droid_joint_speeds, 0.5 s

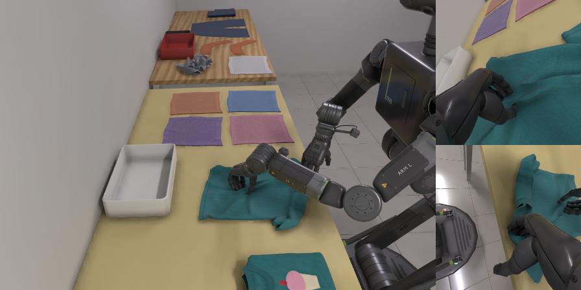R joints 25 25 -56 130 29 -103 26, 259 -54 33, -24 -23 -94, 68 65 -34, 80, tips 15 -1 125, 21 94 126, 4 94 125, -13 95 122, -28 95 106. L joints 45 12 -43 74 51 -66 -25, 536 4 16, 0 -1 -100, -50 87 0, 28, tips 15 -26 124, 21 -68 125, 4 -69 125, -13 -63 121, -27 -65 109. Torso joints 301. Base. Camera 634 998 823, 0 -85 -53, -100 2 -3

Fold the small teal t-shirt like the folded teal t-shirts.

[-0.06, 0.18, 0.11, 0.08, 0.09, 0.06, -0.04, 0.17, 0.000, 0.000, 0.000, 0.000, 0.000, -0.002, 0.000, 0.000, 0.000, 0.000, 0.000, 0.000, 0.000, 0.000, 0.000, 0.00, 0.00, 0.00, 0.00, 0.00, 0.00, 0.00, 0.69, 0.000, 0.000, 0.000, 0.000, 0.000, 0.000, 0.000, 0.000, 0.000, 0.000, 0.000, 0.000, 0.000, 0.000, 0.000, 0.000, 0.000, 0.000, 0.000]
